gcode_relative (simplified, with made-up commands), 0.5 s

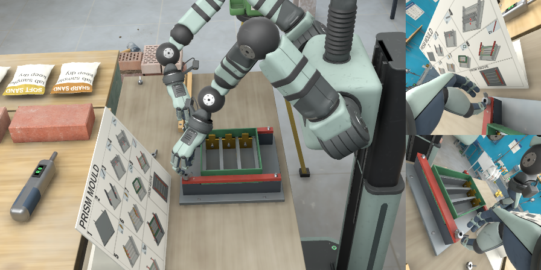R 455 -96 111, 1 0 -100, -35 94 0, 22, tips 13 22 104, 20 57 105, 5 57 105, -8 34 55. L 451 109 112, 1 -2 -100, -69 -72 1, 22, tips 13 -22 105, 20 -57 105, 5 -57 105, -8 -34 56. Base. Camera 346 1166 1065, 4 -78 -63, -100 -1 -5

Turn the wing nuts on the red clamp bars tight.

T1 G91 G1 X-0.4 Y1.2 Z-0.3 A0.1 B0.0 C0.5 S21.7
T2 G91 G1 X-0.1 Y-0.1 Z-0.2 A0.1 B0.1 C15.3 S21.6
